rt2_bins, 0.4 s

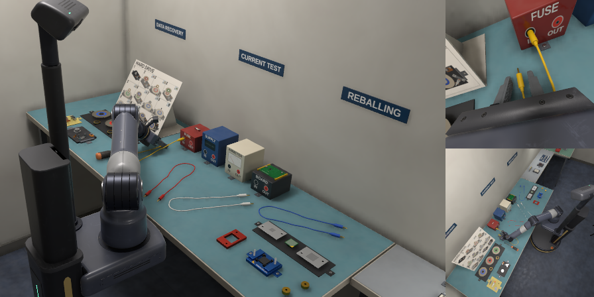R 572 550 15, 77 -2 -64, -3 -100 0, 34. Base. Camera -516 -1078 1018, 59 66 -46, 76 -64 6

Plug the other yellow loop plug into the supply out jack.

0 128 128 128 128 128 128 254 128 128 128
